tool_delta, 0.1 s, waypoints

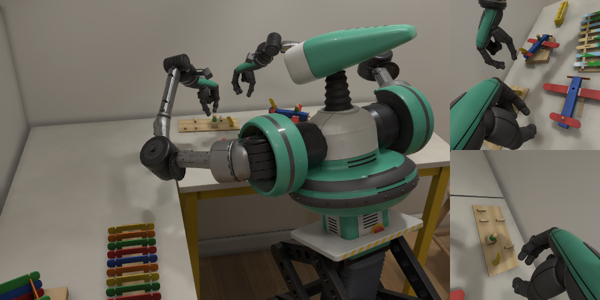R 74 675 1605, 0 100 0, -77 0 64, 27, tips 15 26 124, 23 68 125, 6 68 125, -10 40 66, -21 39 60. L -40 676 1449, 13 99 -3, -61 6 -79, 7, tips 15 -31 124, 15 -62 126, 7 -43 74, -10 -40 66, -21 -39 60. Base. Camera 828, 0 50 87, 100 -1 0

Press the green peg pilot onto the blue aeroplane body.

R515521508500500499499t500500500i500500500m500500500r500500500l500500500 L484510497503501474501t500500500i500500500m500500500l500500500 B500500500
